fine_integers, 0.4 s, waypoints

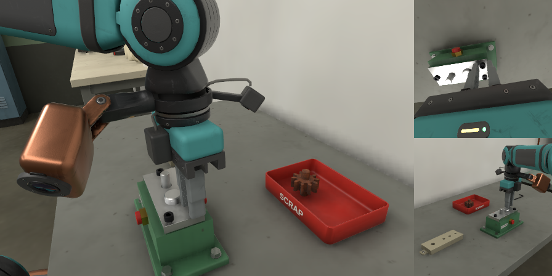R 414 -360 91, 0 0 -100, -11 -99 0, 19. Camera 279 -635 323, 47 78 -42, 84 -54 -7
41388,-35953,9071,31353,-1724,-49,1876

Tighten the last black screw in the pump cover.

41431,-35851,9023,27801,14670,2,1876
